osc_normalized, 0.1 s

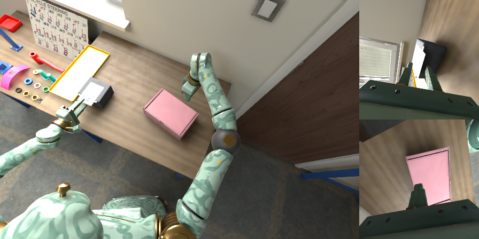R 631 -323 943, -14 11 -98, -77 61 18, 0. L 646 175 861, 88 -42 -21, -19 8 -98, 34. Base. Camera 252 -196 1641, 36 -11 -93, -5 -99 10

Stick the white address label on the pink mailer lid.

[0.000, 0.000, 0.000, 0.000, 0.000, 0.000, 1.00, 0.000, 0.000, 0.000, 0.000, 0.000, 0.000, 1.00, 0.000, 0.000, 0.000]
